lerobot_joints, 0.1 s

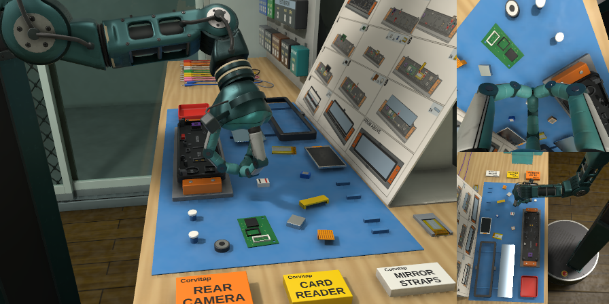R joints -39 -2 96 -40 -84 -104, 367 136 57, 2 -2 -100, -81 59 -2, 4, tips 0 -11 137, 9 5 137, -8 5 137. Torso joints 811. Base. Camera 594 -423 370, -37 83 -41, 92 40 -2
{"j1.pos": -38.9, "j2.pos": -1.5, "j3.pos": 95.7, "j4.pos": -40.0, "j5.pos": -83.5, "j6.pos": -104.2, "grip.pos": 3, "thumb_x.pos": 0.0, "thumb_y.pos": -10.8, "thumb_z.pos": 136.6, "index_x.pos": 9.4, "index_y.pos": 5.4, "index_z.pos": 136.9, "middle_x.pos": -8.4, "middle_y.pos": 4.9, "middle_z.pos": 137.2, "t1.pos": 811.4, "forward.pos": 0.0, "left.pos": 0.0, "turn_left.pos": 0.0}

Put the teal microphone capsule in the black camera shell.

{"j1.pos": -48.5, "j2.pos": -2.8, "j3.pos": 97.1, "j4.pos": -45.7, "j5.pos": -94.6, "j6.pos": -94.1, "grip.pos": 0, "thumb_x.pos": 0.0, "thumb_y.pos": -8.5, "thumb_z.pos": 134.8, "index_x.pos": 5.9, "index_y.pos": 3.9, "index_z.pos": 134.0, "middle_x.pos": -5.0, "middle_y.pos": 2.9, "middle_z.pos": 134.3, "t1.pos": 811.4, "forward.pos": -0.1, "left.pos": 0.0, "turn_left.pos": 0.0}
